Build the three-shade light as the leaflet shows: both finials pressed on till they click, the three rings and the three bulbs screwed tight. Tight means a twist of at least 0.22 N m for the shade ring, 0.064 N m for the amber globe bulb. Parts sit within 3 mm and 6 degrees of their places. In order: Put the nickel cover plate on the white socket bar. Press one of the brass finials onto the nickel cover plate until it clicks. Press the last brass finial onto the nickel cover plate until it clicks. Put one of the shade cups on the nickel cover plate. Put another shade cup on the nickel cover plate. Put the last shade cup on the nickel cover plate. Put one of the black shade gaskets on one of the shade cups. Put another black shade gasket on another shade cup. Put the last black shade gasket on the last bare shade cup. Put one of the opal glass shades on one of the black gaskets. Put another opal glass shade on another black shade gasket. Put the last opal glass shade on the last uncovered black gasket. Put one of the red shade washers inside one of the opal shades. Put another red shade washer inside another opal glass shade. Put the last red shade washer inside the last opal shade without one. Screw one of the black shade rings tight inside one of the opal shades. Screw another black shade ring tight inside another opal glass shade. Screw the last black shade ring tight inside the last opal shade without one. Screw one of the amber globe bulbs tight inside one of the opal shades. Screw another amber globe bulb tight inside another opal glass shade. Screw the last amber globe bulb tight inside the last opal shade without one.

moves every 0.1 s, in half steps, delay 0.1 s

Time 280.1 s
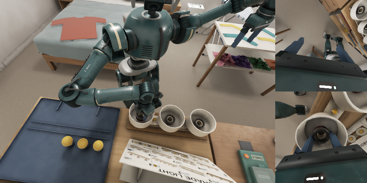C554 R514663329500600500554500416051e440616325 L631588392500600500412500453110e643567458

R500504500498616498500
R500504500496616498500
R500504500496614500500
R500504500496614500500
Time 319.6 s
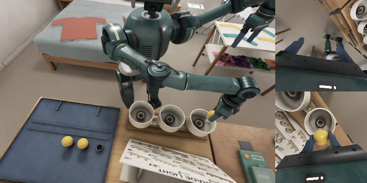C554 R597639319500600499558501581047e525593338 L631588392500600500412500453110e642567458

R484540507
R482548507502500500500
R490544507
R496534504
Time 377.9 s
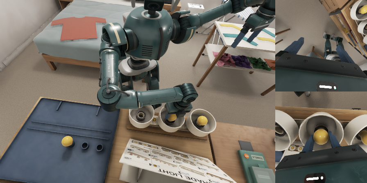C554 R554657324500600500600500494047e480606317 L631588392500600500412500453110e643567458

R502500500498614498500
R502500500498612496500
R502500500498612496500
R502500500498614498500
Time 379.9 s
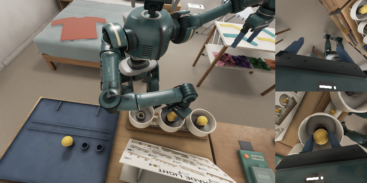C554 R554658324500600500440500580048e480613318 L631588392500600500412500453110e643567458

hold
R502500500500500500507
hold
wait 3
R502500500500500500521
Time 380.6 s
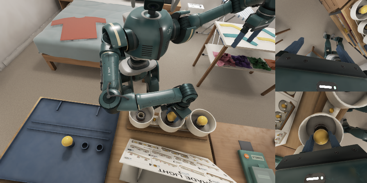C554 R554658324500600500445500583047e480613318 L631587392500600500412500453110e643567458

hold
R500500500
hold
hold
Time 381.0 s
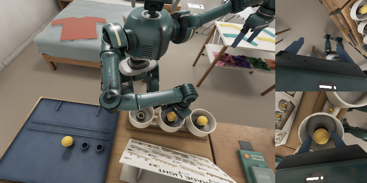C554 R554658324500600500445500584068e481613318 L631588392500600500412500453110e643567458

hold
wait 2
R500484500
R498464498
R484444497e485460493
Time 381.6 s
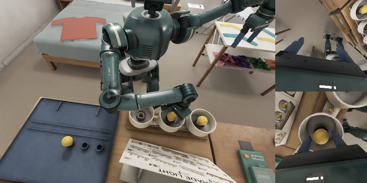C554 R554657324500600500445500583068e481613318 L631588392500600500412500453110e643567458

R463436493500498500500e463444491
R433448485500492500500e433450493
R408468477500482500500e408462499
R396484474502464502500e394476506
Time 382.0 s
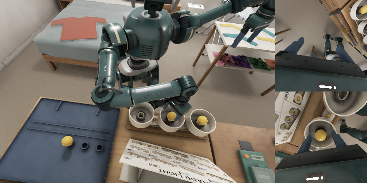C554 R546645322500600499443501582068e473603316 L631588392500600500412500453110e643567458

R394494476502446502500e395488514
R396500476502434502500e397500524
R396500476502428502500
R396500476502426502500
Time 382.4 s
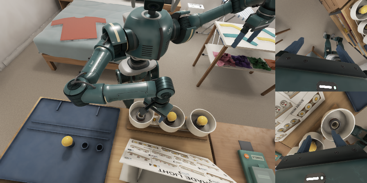C554 R524643317500600499417501556068e450600319 L631588392500600500412500453110e643567458

R396500476502426500500
R396500474500428500500
R398500475500428500500
R398500475500426502500
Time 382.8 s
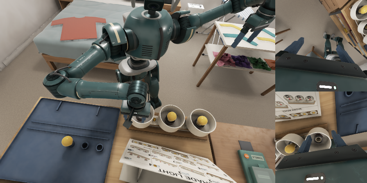C554 R502643311501600500400501506068e429601329 L631588392500600500412500453110e643567458

R398502475502426502500
R396500474502426500500
R396500476500426500500
R396500476500426500500
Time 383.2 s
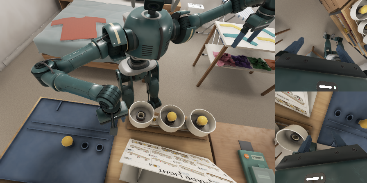C554 R479643306500600500411500453068e414601341 L631588392500600500412500453110e643567458

R398500475500426500500
R398500473500426500500
R396502474500428500500
R396502474500434500500
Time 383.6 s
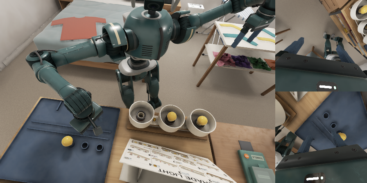C554 R457643300501600500448500414068e405599354 L631588392500600500412500453110e643567458

R396506476500444500500
R398518475498462502500
R404532477498480502500
R433552483
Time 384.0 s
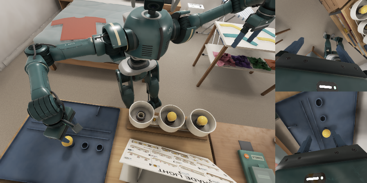C554 R435644295500600500486500401068e401598362 L631588392500600500412500453110e643567458

R467564490500498500500
R490556497
R498536500
R500518500
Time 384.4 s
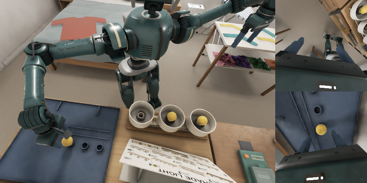C554 R425656293500600500489500401068e400597363 L631588392500600500412500453110e643567458

hold
hold
hold
hold
R498516500
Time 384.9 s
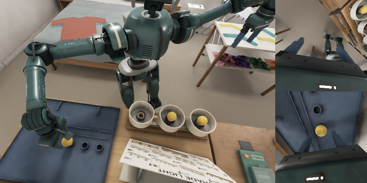C554 R425658293500600500489500401068e400597363 L631588392500600500412500453110e643567458

R498536502
R498552502
R498554500
R498544500
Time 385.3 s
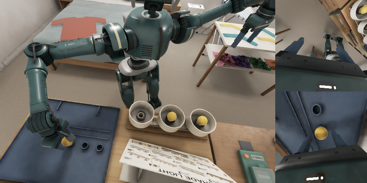C554 R425668293500600500489500401068e401597362 L631588392500600500412500453110e643567458

R500530500
R500514500
hold
hold
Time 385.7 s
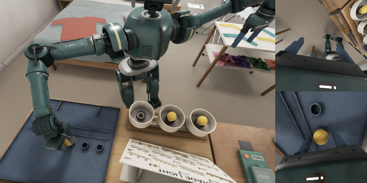C554 R424672293500600500489500401068e401598362 L631588392500600500412500453110e643567458

hold
R502500500500500500475
hold
hold
hold
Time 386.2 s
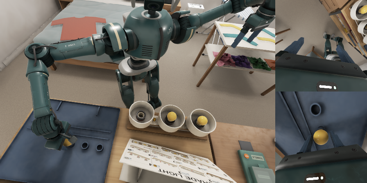C554 R425672293500600500489500401054e401598362 L631588392500600500412500453110e643567458

hold
hold
R500500500500500500495
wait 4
R500482500
R500462500
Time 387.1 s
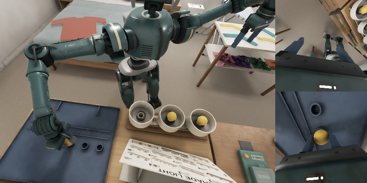C554 R425671293500600500489500401047e401598362 L631588392500600500412500453110e643567458

R500436500e493500513
R500416500e495502510
R500400500e496502506
R504396504
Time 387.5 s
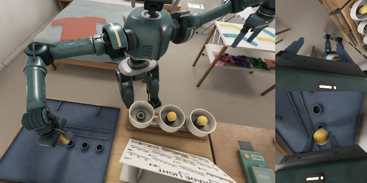C554 R425653293500600499489499401047e400598364 L631587392500600500412500453110e643567458

R529410512
R558432522502494500500
R576460526502472500500
R580482530500450500500
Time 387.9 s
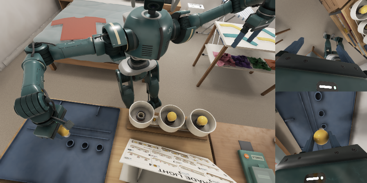C554 R433639296500600500493500400047e400598363 L631588392500600500412500453110e643567458

R574494529500436500500
R566498525500430500500
R560500522502426500500
R560500522502426500500
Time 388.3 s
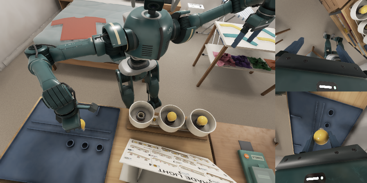C554 R448638302500600499540500408047e402598360 L631588392500600500412500453110e643567458

R560500522500428500500
R560500522500428498500
R560500522502426498500
R560500522500426500500
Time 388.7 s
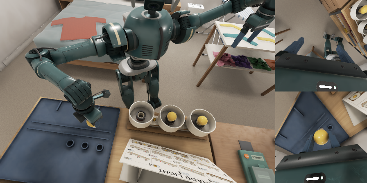C554 R461638306500600500582500443047e405598355 L631588392500600500412500453110e643567458

R560500522500428500500
R558500522500428500500
R558500522500428500500
R560500522500426500500e529500464 Le500500498
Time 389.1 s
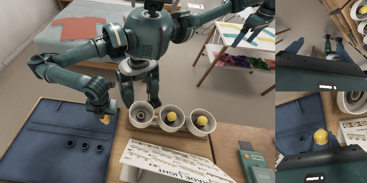C554 R474638311500600499600500494047e409600348 L631588392500600500412500453110e643567458

R560500522502426500500e533498461
R560498522500428500500e535500461
R560500524500428500500e539504461
R560500522500428500500e541504461
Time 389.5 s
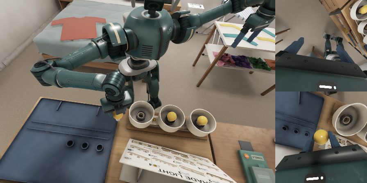C554 R488638317500600499585500553047e418600337 L631587392500600500412500453110e643567458

R558500522502426500500e547500460
R560500524500426500500
R564500525500428500500
R570500525500434500500
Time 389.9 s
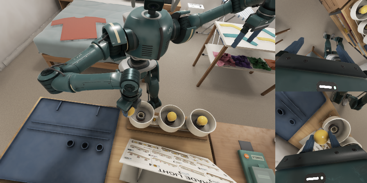C554 R500638321500600499551501586047e426600331 L631588392500600500412500453110e643567458

R574502527500454500500
R572502527500474500500
R556504520
R535504511
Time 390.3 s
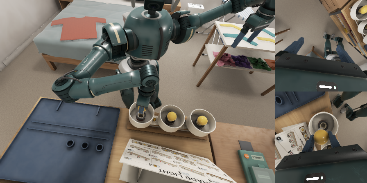C554 R515638327500600500523500597047e441602323 L631588392500600500412500453110e643567458

R517504507
hold
hold
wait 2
R494512500
